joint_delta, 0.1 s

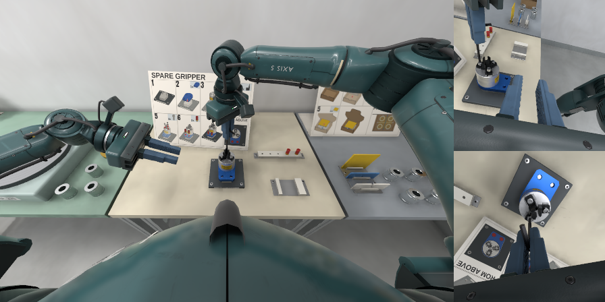R joints 99 14 -95 87 -81 88 30, 463 -2 1030, 1 1 -100, -68 74 0, 4. L joints 52 75 -59 124 -42 50 -68, 350 131 1062, -2 -92 -39, -100 2 0, 20. Torso joints 420. Base. Head 0 48. Camera 108 0 1346, 67 0 -74, 0 -100 0

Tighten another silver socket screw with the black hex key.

R487503517498490512192496 E500500
